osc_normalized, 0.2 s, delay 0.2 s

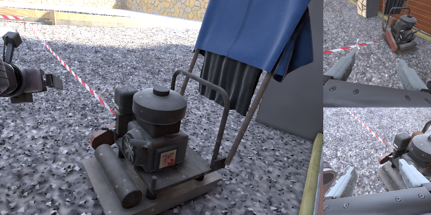R 249 -461 562, 71 56 -42, 68 -70 21, 94. L 414 448 629, 59 -70 -39, -77 -63 -3, 94. Camera -36 -1042 797, 76 50 -41, 59 -80 11

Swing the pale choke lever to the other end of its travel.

[0.093, 0.065, -0.077, -0.445, -0.144, 0.278, -1.00, 0.000, 0.000, 0.000, 0.000, 0.000, 0.000, -1.00]
